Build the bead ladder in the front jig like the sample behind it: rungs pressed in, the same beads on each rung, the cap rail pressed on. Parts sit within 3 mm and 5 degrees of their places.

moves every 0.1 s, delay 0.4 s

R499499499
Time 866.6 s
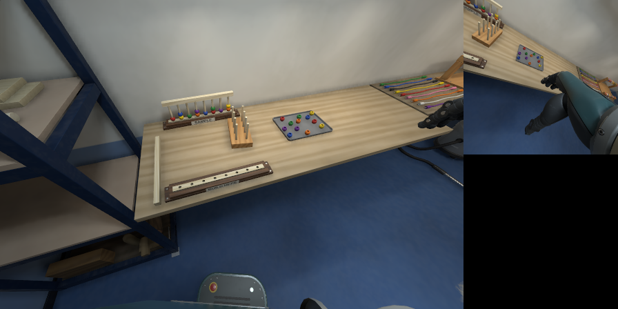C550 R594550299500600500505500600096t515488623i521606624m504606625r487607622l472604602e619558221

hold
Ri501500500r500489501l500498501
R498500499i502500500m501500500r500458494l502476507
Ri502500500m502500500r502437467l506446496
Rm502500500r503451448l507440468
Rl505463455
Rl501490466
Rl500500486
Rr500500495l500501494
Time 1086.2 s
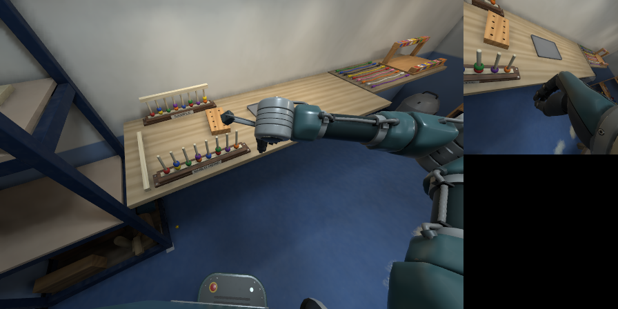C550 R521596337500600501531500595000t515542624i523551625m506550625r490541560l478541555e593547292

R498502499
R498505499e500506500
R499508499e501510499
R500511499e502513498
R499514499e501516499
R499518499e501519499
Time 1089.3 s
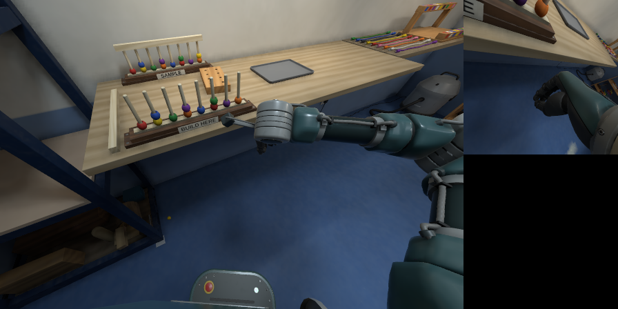C550 R521598337500600501531500595000t515542624i523551625m506550625r490541560l478541555e593548292

R499523500e500525500
R499522500e500524500
R499521499e501521499
R499521499e501522499
R499523499e501524499
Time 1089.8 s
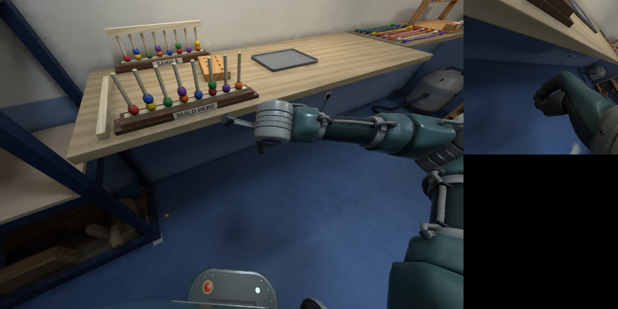C550 R521597337500600501531500595000t515542624i523551625m506550625r490541560l478541555e593548292

R500523499e501524499
R499522499e501523499
R499522499e501523499
R499522500e500523499
R499520500e501523499
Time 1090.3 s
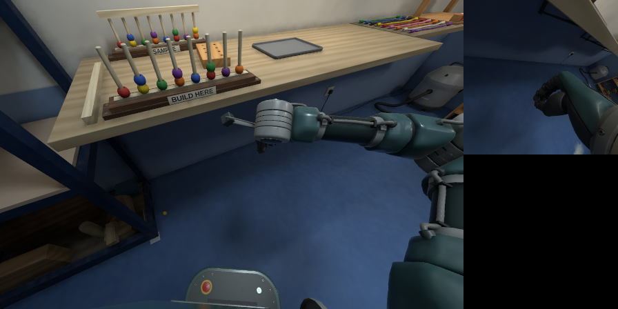C550 R521597338500600501531500595000t515542624i523551625m506550625r490541560l478541555e593549292

R499517499e501521499
R499514499e501517499
R500510499e501512499
R500507500e502508499
R499504499
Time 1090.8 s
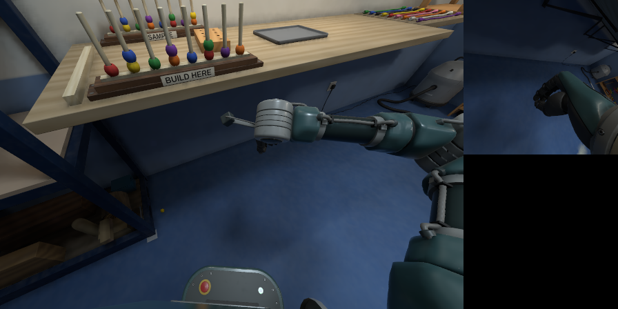C550 R521597338500600500531500595000t515542624i523551625m506550625r490541560l478541555e593548292

R499502499
hold
hold
hold
R499503500e500504500
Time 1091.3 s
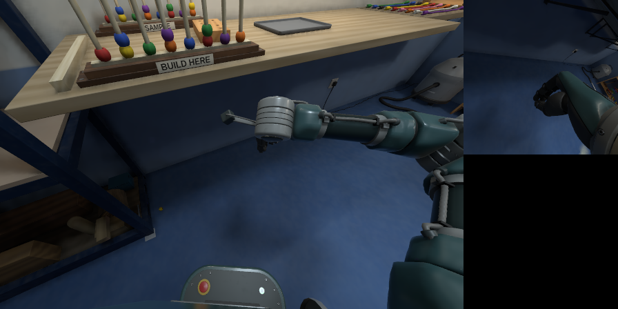C550 R521596338500600501531500595000t515542624i523551625m506550625r490541560l478541555e593547292

R499507500e500508500
R499511499e501512499
R500515499e501516499
R500520499e501519499
R499524500e501522500
R499522499e500522500
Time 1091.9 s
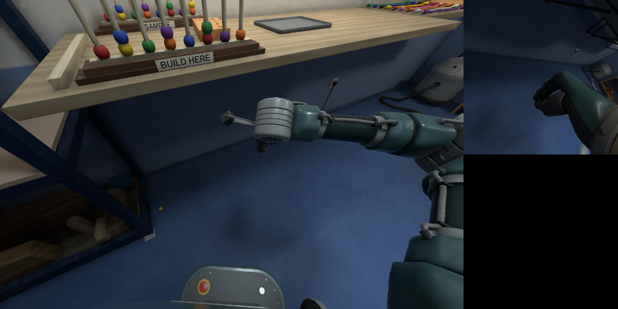C550 R521596338500600500531500595000t515542624i523551625m506550625r490541560l478541555e593547292

R499520499e500520499
R499521499e501522499
R499523500e501524499
R500522500e501524499
R500523499e501524499
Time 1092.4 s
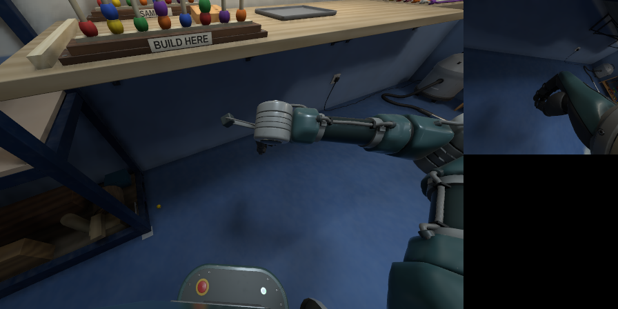C550 R521598338500600501531500595000t515542624i523551625m506550625r490541560l478541555e593547292

R499523499e501524499
R499523499e500524500
R499521500e500522500
R500520500e501521499
R500521499e501522499
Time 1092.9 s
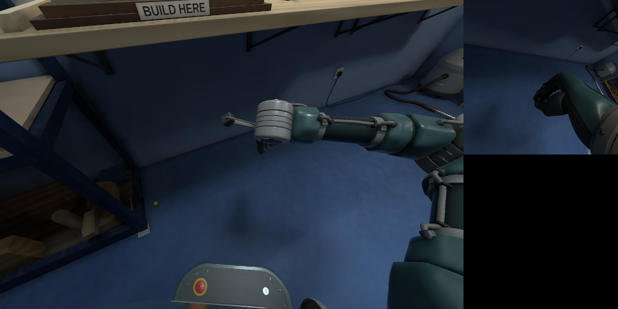C550 R521598338500600501531500595000t515542624i523551625m506550625r490541560l478541555e593548292

R499521499e501522499
R499523499e500524500
R499521500e500523500
R500521500e501522499
R500522500e501523499
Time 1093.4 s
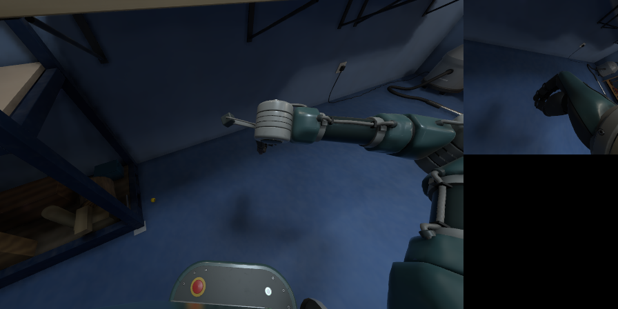C550 R521598338500600501531500595000t515542624i523551625m506550625r490541560l478541555e593547292

R500523499e501523499
R499522499e500523500
R499520499e500522500
R499520500e500521500
R500520500e500521499
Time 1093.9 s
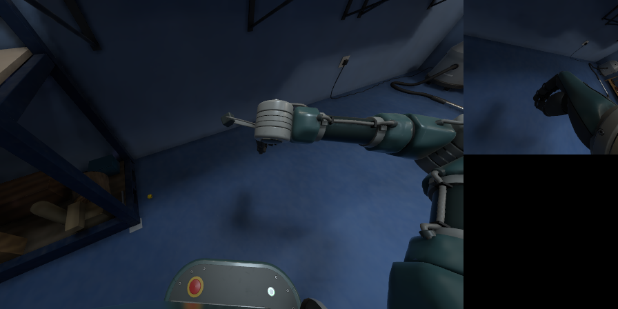C550 R521598338500600501531500595000t515542624i523551625m506550625r490541560l478541555e593547292

R500522500e500522499
R500521499e501523499
R499517499e500521500
R499513500e500517500
R499509500e500511500
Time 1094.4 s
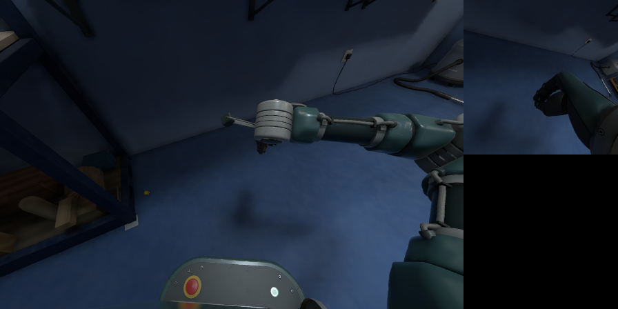C550 R521597338500600501531500595000t515542624i523551625m506550625r490541560l478541555e593547292

hold
hold
hold
hold
hold
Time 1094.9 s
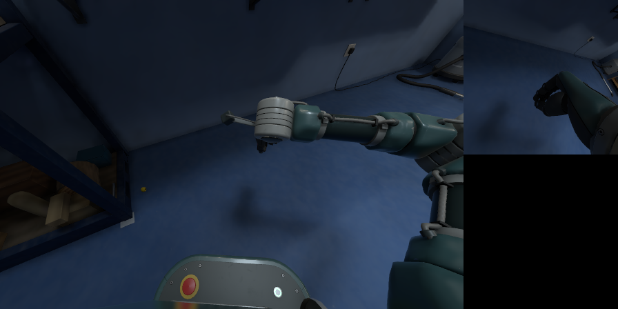C550 R521596338500600500531500595000t515542624i523551625m506550625r490541560l478541555e593548292

hold
B501500505
B502501515
B504503529
B505505541
B506506552
B507507561
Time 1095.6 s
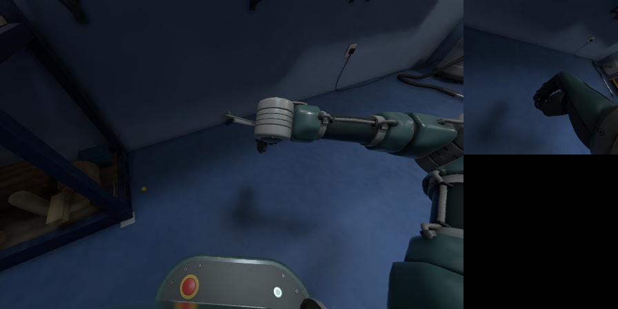C550 R521596338500600501531500595000t515542624i523551625m506550625r490541560l478541555e593548293

B508507569
B509508575
B509508578
B510509579
B509509578
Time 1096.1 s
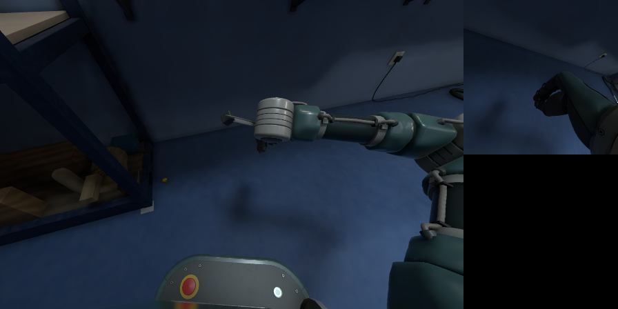C550 R521596338500600501531500595000t515542624i523551625m506550625r490541560l478541555e595548289

B509508575
B508507570
B507507562
B506506553
B505505542
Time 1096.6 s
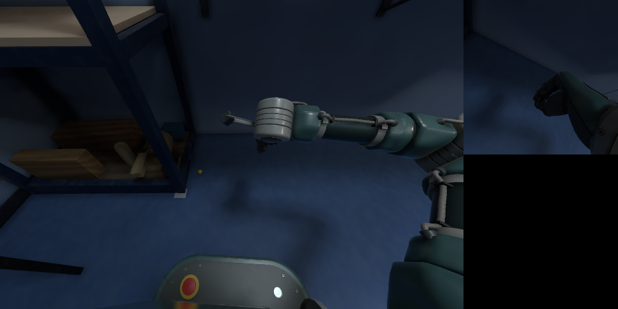C550 R521597338500600500531500595000t515542624i523551625m506550625r490541560l478541555e593548292

B504503530
B502502517
hold
hold
hold
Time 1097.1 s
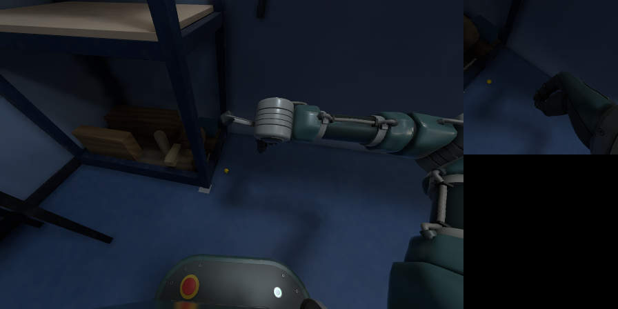C550 R521596338500600500531500595000t515542624i523551625m506550625r490541560l478541555e594548291

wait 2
Ri500500499
Rt500493502i502511503m499494494r500500501
Rt500475504i500528504m499487479r500500502l501499501
Rt498461502i494543501m500489462l501499502
Rt501462499i493536498m501499461r500501503l501499503
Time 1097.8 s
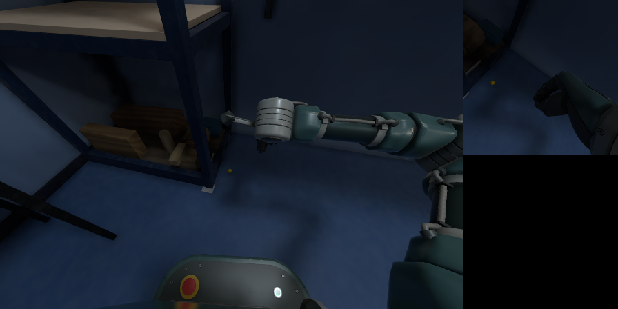C550 R521596338500600501531500595000t515542624i523551625m506550625r490541560l478541555e593548292

Rt501469495i495525495r500500502l500499503
Rt501482496i496513496r500500502l500500502
Rm500502497r500500502l500500502
Rm500502497r500500502
Rr500499501
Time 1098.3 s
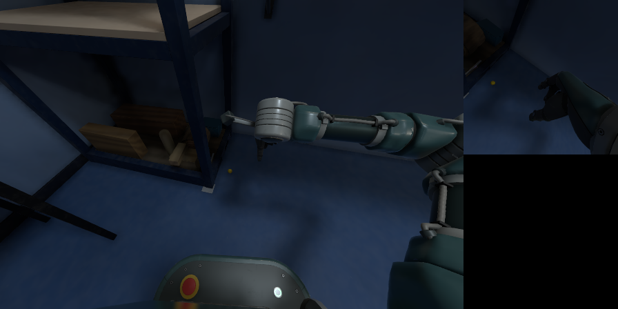C550 R521597338500600501531500595044t514506627i520593628m505538586r490541563l479540557e593548292

R499503501t500508501i499496501
R496514507501501503500t499514502i499490502
R493527513503503506500t500515501i500489501
R491538519504504508500t500512500i500487500
R490544521504504509500t500510500i500489500
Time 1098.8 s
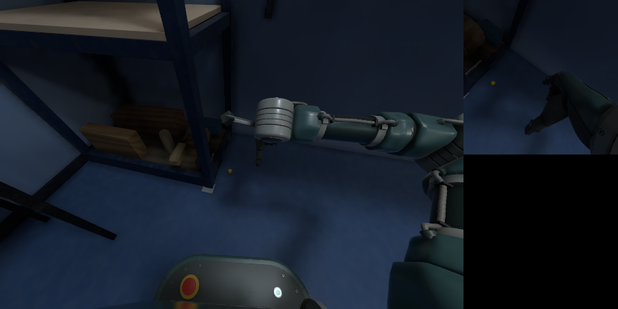C550 R521597338500600501531500595072t515488623i516606624m506543575r490541566l479539560e593548292

R489546522504504510500t500511500i500488500e495527503
R489546523505504510500t500512500i500488500
R489546523505504510500t500510500i500488500
R489547523505504510500t500499500i500499500
R488546523505505509500t500502499i500495499m500500498r500500499l500500498e487531503
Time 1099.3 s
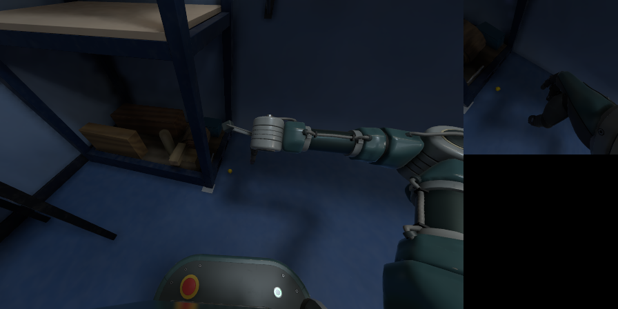C550 R517611345490599505536499593043t515507625i515588625m506544574r490540566l479539560e592558294

R489546523505505510500t500501500i500496500m501500500r500500501l501500500e486530502
R488546522506505511500t500504500m500500501r500500501e486531500
R489546521506505511500t500501500i500499500m500500501
R488546520505505510500t500507499i500494499m500500498r500500498l500500498
R488545518505504510500t500501500i499500500m499500500r500500499l500500499
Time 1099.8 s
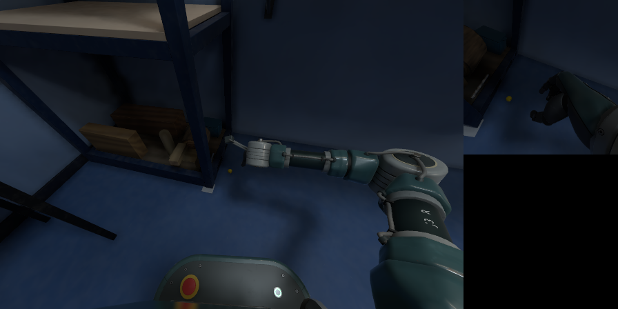C550 R511636358474596514543498590028t515517625i515576625m506544574r490540566l478539560e587574296

R487543514504504508500t500504500i500496500m500500499e478531497
R488538511504503507500t500499500i500502500m500500501r500500501l500500501e478526498
R490529508503502505500i500501500
R495520505502502503500
hold
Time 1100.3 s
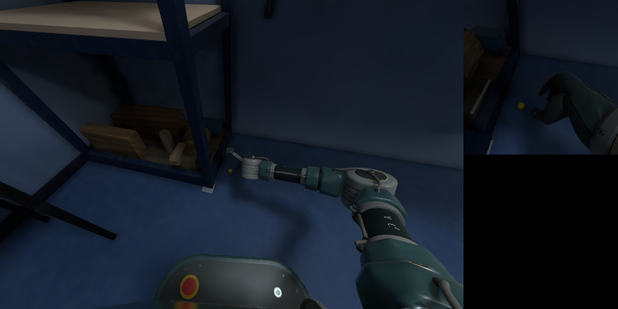C550 R505660369459588525551499586018t515523624i515569625m506543573r490540565l479539559e578591295

R499502501
R499499500
hold
hold
hold
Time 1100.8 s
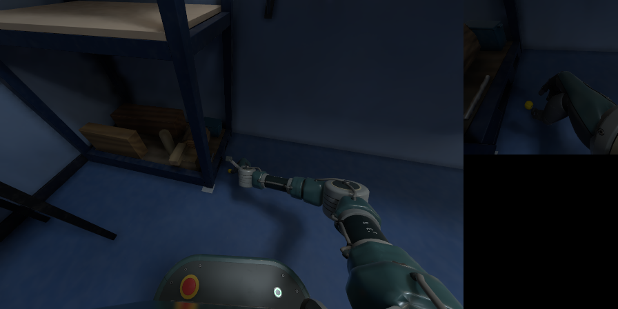C550 R501674373453583530554500584020t515522624i515571625m506543574r490540566l479539560e571600293

R502499500
hold
R501499501
hold
hold
hold
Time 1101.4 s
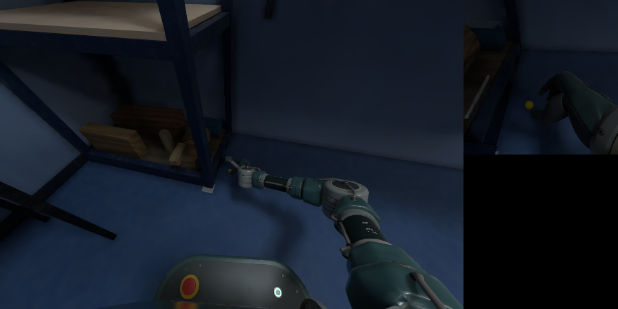C550 R501674373453583530554500584020t515522624i515571625m506543574r490540566l479539560e571600293

R497505500501504501500t500503500i500498500
R494510500501509502500t500506499i500495499m500500497r500500498l500500498
R492514500501512503500t500500501i499500500m500500501r500501500l501500500
R491514501502512502500t500498500i500502500m500500501r500500501
R492515503502509501500r500500501l500500501e477512500
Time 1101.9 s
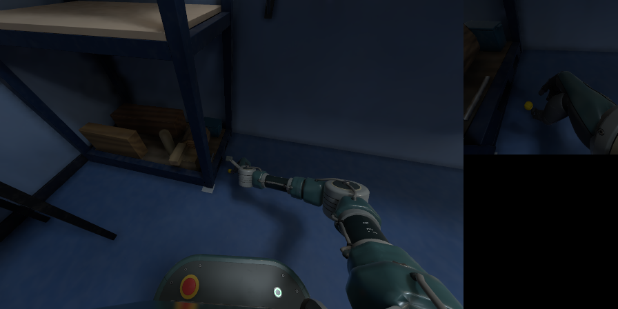C550 R501674373454583530554500584020t515522624i515571625m506543574r490540566l479539560e571600294

R492515505501505500500t500499500
R493514506
R494513505
R497507503500500500500
R498502501
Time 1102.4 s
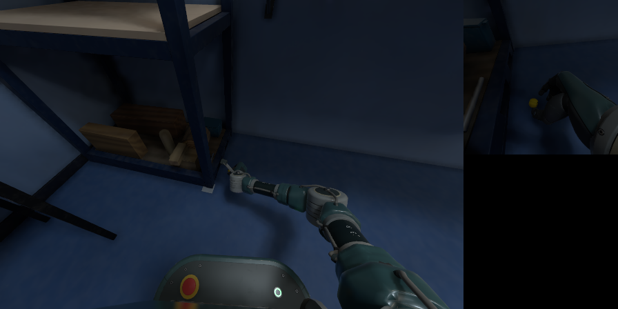C550 R498682374457581540568500573019t515523624i515571625m506543574r490540566l479539560e561608292

hold
hold
R501500500
R501501500t500503500i500499500
Rt500505500i500496500
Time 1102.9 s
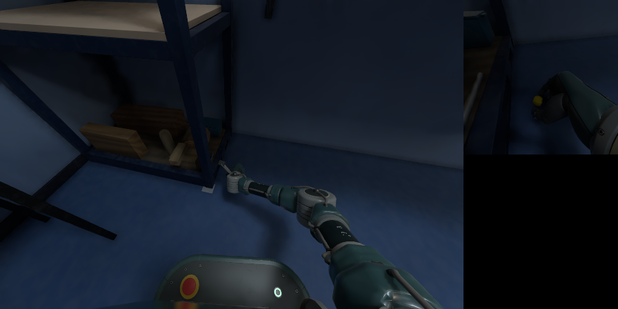C550 R495686376457581540569500572019t515523624i515571625m506543574r490540566l478539560e555610293

Rt500505500
Rt500505500i500496500
Rt500504500i500496500
Rt500504500i500496500
Rt500504500i500496500
Rt500501500i499500500
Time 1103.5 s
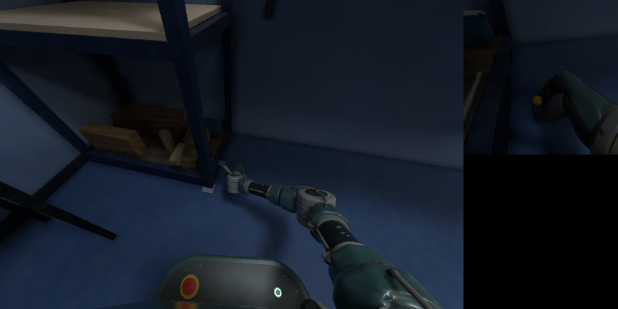C550 R496687376457581540569500572013t515528624i515568625m506543574r490540566l478539560e555610292

Rt500504499i500496499m500500499r500500499l501500499
Rt500505498i501495498m500500497r500500497l501500497
R500499500t500506498i501493498
R500494500m500500497r500500497l500500497
R501489499i500495499m500500497r500500497
